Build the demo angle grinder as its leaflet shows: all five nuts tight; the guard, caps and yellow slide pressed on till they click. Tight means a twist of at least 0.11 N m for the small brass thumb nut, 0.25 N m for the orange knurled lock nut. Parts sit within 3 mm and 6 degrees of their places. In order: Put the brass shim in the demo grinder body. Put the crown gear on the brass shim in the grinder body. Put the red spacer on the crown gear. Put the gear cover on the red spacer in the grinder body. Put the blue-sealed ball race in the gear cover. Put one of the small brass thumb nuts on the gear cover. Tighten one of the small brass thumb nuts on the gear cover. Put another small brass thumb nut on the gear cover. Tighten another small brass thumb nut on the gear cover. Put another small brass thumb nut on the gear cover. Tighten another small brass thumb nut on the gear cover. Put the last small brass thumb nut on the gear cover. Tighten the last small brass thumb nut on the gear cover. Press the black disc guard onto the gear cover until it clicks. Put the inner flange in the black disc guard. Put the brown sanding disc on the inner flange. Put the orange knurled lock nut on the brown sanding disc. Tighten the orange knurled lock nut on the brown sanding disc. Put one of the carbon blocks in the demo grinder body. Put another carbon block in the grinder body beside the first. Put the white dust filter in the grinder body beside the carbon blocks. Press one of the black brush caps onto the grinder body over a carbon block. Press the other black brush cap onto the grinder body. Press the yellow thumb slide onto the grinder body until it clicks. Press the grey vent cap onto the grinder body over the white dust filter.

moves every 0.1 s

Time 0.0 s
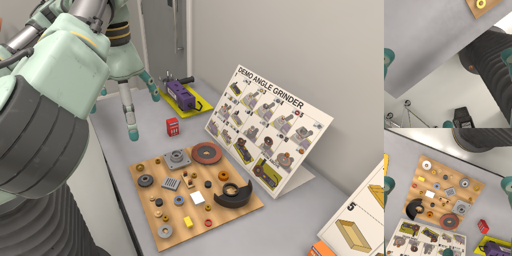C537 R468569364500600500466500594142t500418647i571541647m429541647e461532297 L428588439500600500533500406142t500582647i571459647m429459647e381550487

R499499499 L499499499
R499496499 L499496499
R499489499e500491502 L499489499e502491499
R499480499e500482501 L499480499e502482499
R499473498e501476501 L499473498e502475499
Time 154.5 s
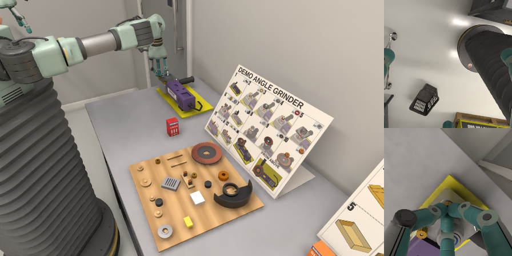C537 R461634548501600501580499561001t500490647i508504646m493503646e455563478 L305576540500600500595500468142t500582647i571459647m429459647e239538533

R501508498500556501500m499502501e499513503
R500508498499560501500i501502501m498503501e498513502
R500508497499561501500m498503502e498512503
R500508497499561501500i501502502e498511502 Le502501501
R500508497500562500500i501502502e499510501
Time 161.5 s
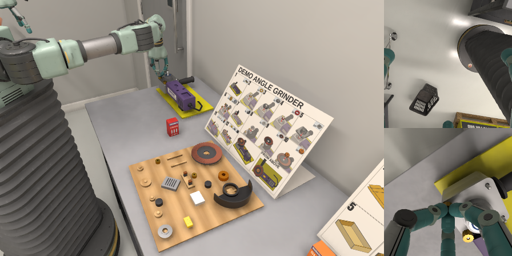C537 R461634548501600500579500438002t500491646i509505646m494504645e456567478 L305577540500600500595500468142t500582647i571459647m429459647e239539533

R499507498500561501500m494504504
R500507498500561500500i499499500m493503504
R499507498499561500500m493503504
R500508497499562500500m492501505
R500508495500563501500i495505500m492500505
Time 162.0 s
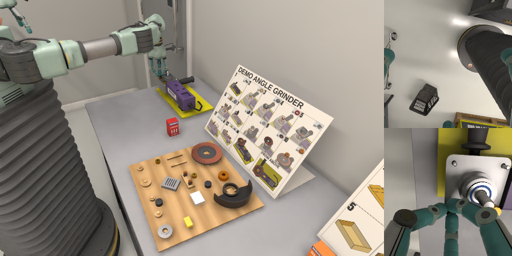C537 R461634549501600500494500400005t500490647i512499647m496509645e455569478 L305577541500600500595500468142t500582647i571459647m429459647e239539533

R500508495501562501500i494506499m491500505
R500508496501562501500i493507499m489500505
R499508497500561501500i494504498m488500505
R499508498500561501500i493505498e497517504
R499508499499561501500i494505498m488501505e496515502
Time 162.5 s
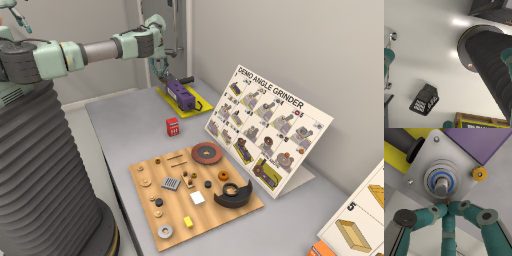C537 R461634548500600501414501449002t500490647i510503647m494504646e456572477 L306576540500600500595500468142t500582647i571459647m429459647e239538533

R499508499499562500500m487502505e496513502
R499508499499562500500i494504499e496512503
R499507499500561500500i495502499m486502506
R500507499500561500500i497500499m485503506
R501507498500561500500i500498499
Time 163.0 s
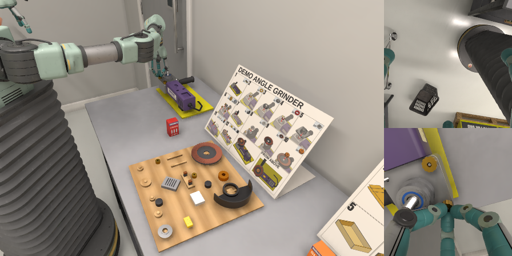C537 R461634548500600501410500543002t500490647i506508647m494503645e456576477 L305576540500600500595500468142t500582647i571459647m429459647e239538533

R501507498500562500500i501497500
R500506498499558500500i501497500m485505507
R500501498499540501500t500501500i501498500m484505507
R500495498m484506507
R501495498500506500500
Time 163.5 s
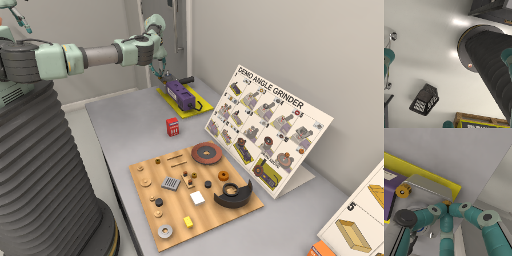C537 R461634548500600500461500592005t500490647i508505647m488504649e455578477 L305577540500600500595500468142t500582647i571459647m429459647e239538533

Rm492504503
R500497498m508499497
Rm512497495
hold
Rm505498497
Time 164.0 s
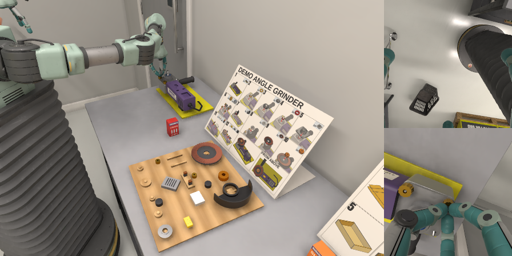C537 R461633548500600500462500593004t500491647i508505647m489506648e456578477 L306576540500600500595500468142t500582647i571459647m429459647e239538533

hold
R499499499500488500500
R499499499500468500500
R499498499500450500500
R499498498500442500500
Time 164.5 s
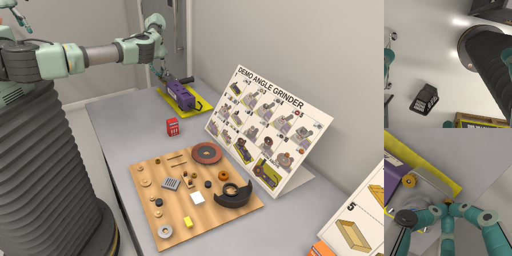C537 R461633548500600500433500575003t500491647i508505647m491505646e456576477 L306576540500600500595500468142t500582647i571459647m429459647e239538533

R499498498500441500500
R499499498500441500500
R500499499500440500500
R500499499500440500500
R499498499500440500500
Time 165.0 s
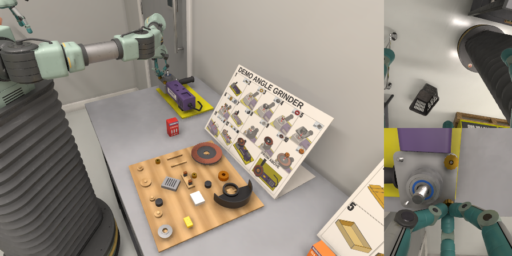C537 R461633548500600500401500487003t500491647i508505647m491505646e456572477 L306576540500600500595500468142t500582647i571459647m429459647e239538533

R499498499500440500500
R499498499500440500500
R499499498500440500500
R499499498500440500500
R500498499500440500500
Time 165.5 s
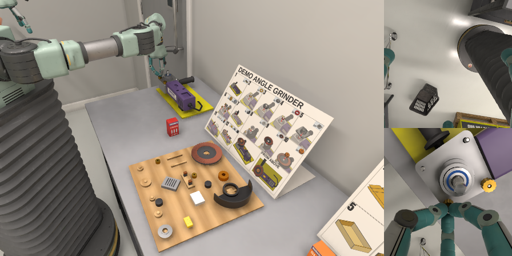C537 R461633548500600500455500411003t500491647i508505647m491505646e456569477 L306577540500600500595500468142t500582647i571459647m429459647e239538533

R499498499500440500500
R499498499500440500500
R499499498500440500500e498499503
R500499498500440500500
R500499498500441500500
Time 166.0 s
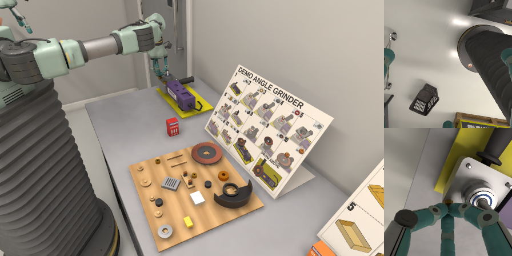C537 R461633548500600500549500413003t500491647i508505647m491505646e456567477 L306577540500600500595500468142t500582647i571459647m429459647e239539533

R500498499500441500500
R499498499500440500500
R499499499500440500500
R499498499500440500500
R499498499500440500500
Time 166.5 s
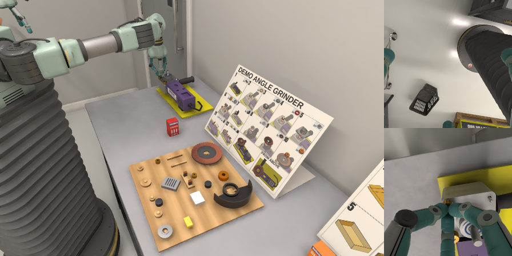C537 R461633548500600500600500490003t500491647i508505647m491505646e456564477 L306576540500600500595500468142t500582647i571459647m429459647e239539533

R499499498500440500500
R499499498499440500500
R500502498499452500500
R499508499500472500500
R500512499500502500500
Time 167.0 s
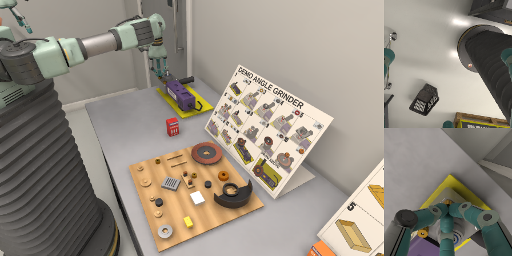C537 R461634548501600500575500566002t500491647i508505647m492503646e455563478 L306576540500600500595500468142t500582647i571459647m429459647e239539533

R501509498500531500500
R501508498500551501500m499503502
R501507498500559501500m498503503
R501507498500561501500m498504503
R500507498500561500500t500499500m497504503
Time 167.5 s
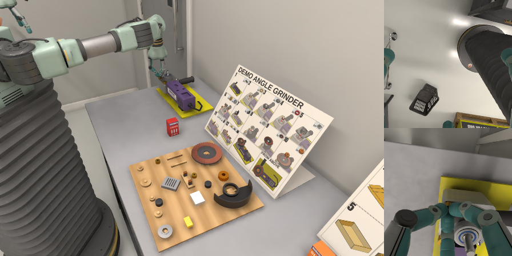C537 R461635548500600500600500501001t500491647i509505647m494503645e455565478 L306577540500600500595500468142t500582647i571459647m429459647e239539533

R500507498500562500500i499500500
R500507498500562500500m496505504e499514502 Le500500501
R500507497500562501500
R500507497500562501500t500501500m495504504
R500508497499562500500i498500499m494504504
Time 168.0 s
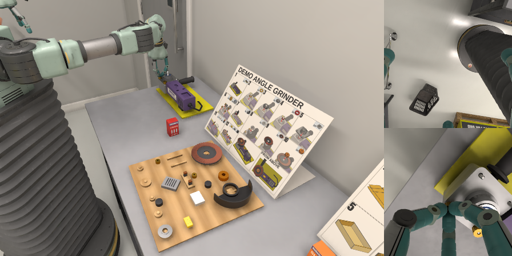C537 R461634548500600501557501418002t500490647i510504647m495505645e456568477 L306576540500600500595500468142t500582647i571459647m429459647e239538533

R500508497499561500500i497501499m493504504
R499510497499550500500m492503505
R500516495500530501500i495503499m492501505
R500519493m491501505
R500521493i494507499m489500505
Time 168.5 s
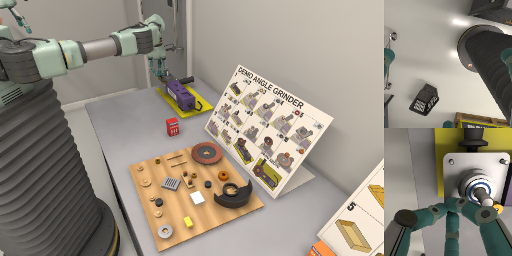C537 R460635548501600501497501400005t500490647i513497647m498508645e456570478 L305576540500600500595500468142t500582647i571459647m429459647e239538533

R501522494499512501500i492509499m488501506
R502522495499530501500i491511499m486501507
R502521495499546502500i490512499m485501507
R502521495499554502500i490514499m483501508
R502521494498556502500i489517500m481500509
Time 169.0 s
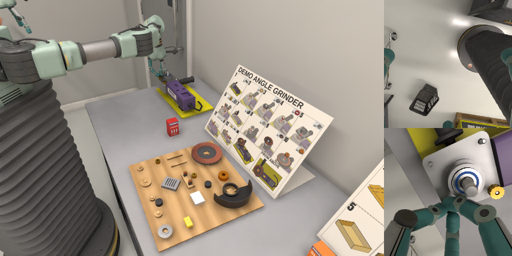C537 R460635549501600502451502413005t500490647i513494645m499508643e456571477 L305577540500600500595500468142t500582647i571459647m429459647e240539533

R501520494498556502500i489518500m480500510
R500520494498555501500i489520500m478499510
R499520494498555501500i489521500m477499510
R499515494498545501500i488523500m476498510
R499507495498527501500i488525501m474498511
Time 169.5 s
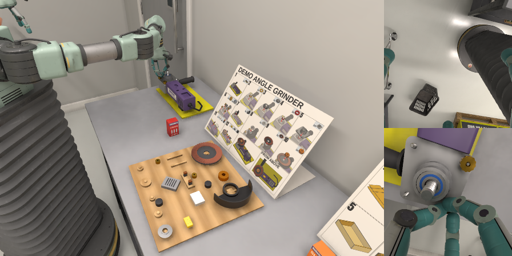C537 R461635548501600502403501478005t500490647i512493645m498509643e456574477 L305576540500600500595500468142t500582647i571459647m429459647e239539533

R498498496i488526501m473497511
R499490499i488522498m473496509
R500488500i499499499m475498507
R500489500i504491501m503500498
R499493497i505490501m517500494
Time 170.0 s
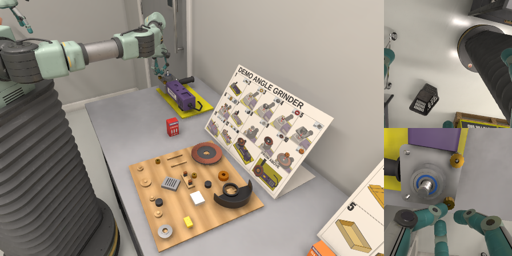C537 R461632548500600500401500487018t500491647i503514646m472503653e456571477 L306577541500600499595500468142t500582647i571459647m429459647e239538533

Ri504492501m518501494
Ri503494500m511501496
Rm505501498
R499499500500490500500t500495500i505500500m499503499
R499500500500471500500
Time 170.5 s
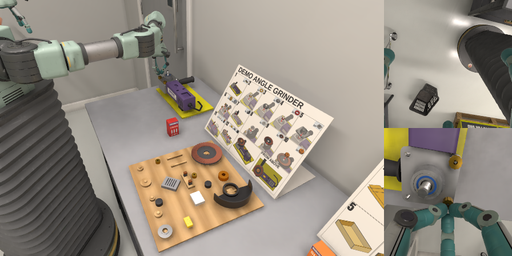C537 R461631548500600500401500484004t500490647i508505647m491505647e456571477 L306576540500600500595500468142t500582647i571459647m429459647e239538533

R499499499500455500500
R500498498500448500500
R500498498500447500500t500503499i497498499m503498499
R500498499500447500500t500510496i488493494m511493494
R499499499500446500500t500502499i497498498m503498498
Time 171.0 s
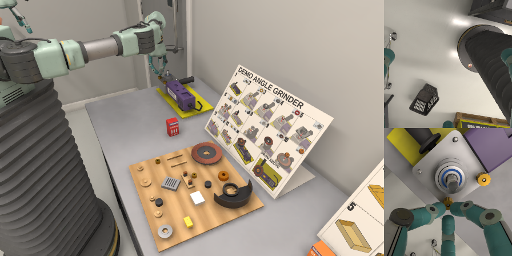C537 R461631548500600500442500418003t500490645i508504645m492505645e456568477 L306576540500600500595500468142t500582647i571459647m429459647e239538533

R499498499500446500500t500508496i490494494m510494494
R499503499500457500500t500499502i502501502m499501502
R499510498500476500500t500503499i496498498m504498498
R499515498500491500500t500509495i487493492m512493492
R499515498t500501499i498499499m501499499
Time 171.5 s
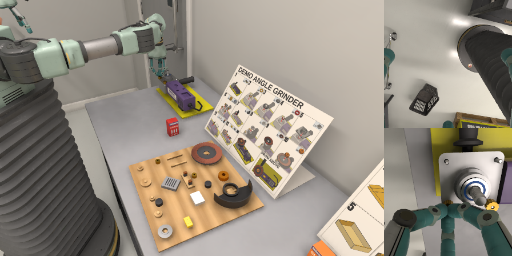C537 R461634548500600500495500400000t500491645i507503645m493504645e456568477 L306576540500600500595500468142t500582647i571459647m429459647e239538533

R499512498t500505498i493496496m507496497
R499515497t500506498
R499518497t500507497i492496496m508496496
R499520497t500508496i490496495m509496495
R499521497498511501500i489495495m510495495
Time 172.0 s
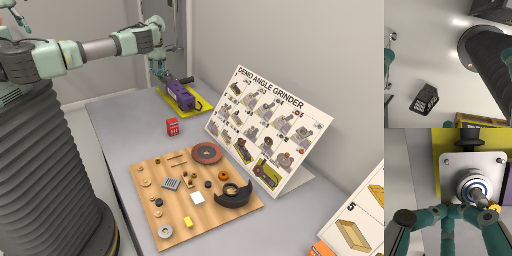C537 R461635548501600501496502400000t500492645i506503644m494503644e456569477 L305576540500600500595500468142t500582647i571459647m429459647e239538533

R499521497498529501500t500509495i488494494m511494494e497518502
R499521497499545501500t500510495i487494493
R499521497499553501500i486494493m511493493
R500521496499555501500t500511495i485493493m511492493
R500521496498555501500t500511494i484493492m512492492
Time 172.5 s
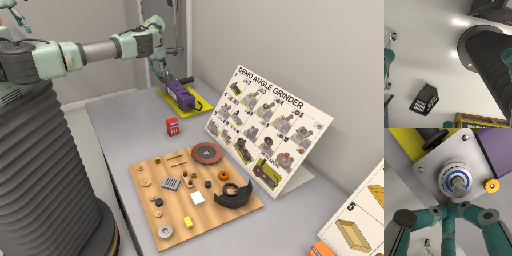C537 R461635548501600502436502423000t500492645i507501643m496503643e456572477 L305576540500600500595500468142t500582647i571459647m429459647e239539533

R500521496498555501500
R500521495498555502500
R500520494498545502500
R500520493498526501500t500512494i483495492m512492492
Rt500513494i483495491
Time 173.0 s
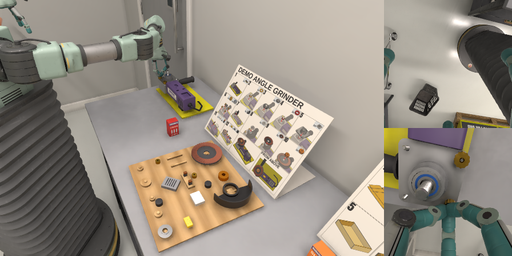C537 R461635549501600502402502482000t500492644i508500643m497503643e456574477 L305577540500600500595500468142t500582647i571459647m429459647e239539533

Rm513492491
R499520493497502502500t500513493
hold
hold
hold
R500511493
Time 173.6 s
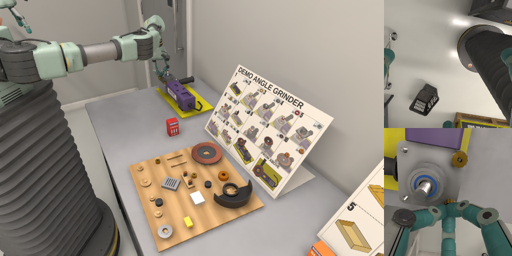C537 R461635549502600502401502486000t500492644i508500643m497503643e456574477 L305576540500600500595500468142t500582647i571459647m429459647e239539533

R500502494
R500493494
R500485495
R499484496t500512494m513492491
Rt500511494i485494491m512492492
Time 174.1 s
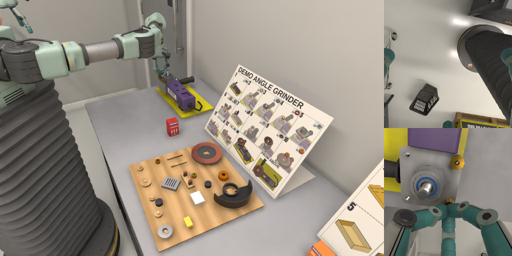C537 R461632548500600500401500487000t500492645i507501644m496503644e456571477 L306576540500600500595500468142t500582647i571459647m429459647e239538533

Rt500510495i486495492m511493493
Rt500509495i488495493m510494493
Rt500508496i489496494m509494494
Rt500499500i500502501m498500501
Rt500503499i496500499m503498499
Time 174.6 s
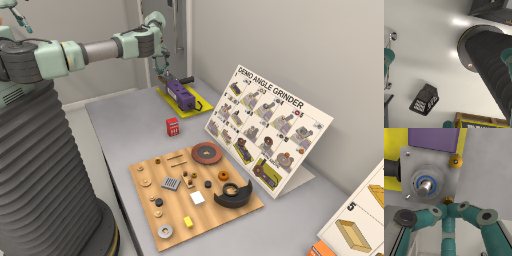C537 R461631548500600500401500487000t500492645i507502645m495504644e456571477 L306577540500600500595500468142t500582647i571459647m429459647e239538533

R500491497t500502499i497500499m502498499
R501479495t500497500i501503500m497501500
R503466486501498500500t500491500i507506501m491504501
R507459473t500490501i509507502m490506502
R511460459500497500500
